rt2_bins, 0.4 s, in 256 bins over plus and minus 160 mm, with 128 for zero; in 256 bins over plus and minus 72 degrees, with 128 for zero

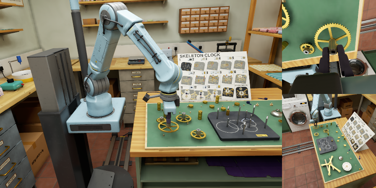R 431 -285 92, 0 0 -100, 0 -100 0, 17. Base. Camera 362 -967 482, -6 92 -38, 100 4 -5

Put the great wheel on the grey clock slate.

0 199 137 145 128 128 127 255 128 128 128
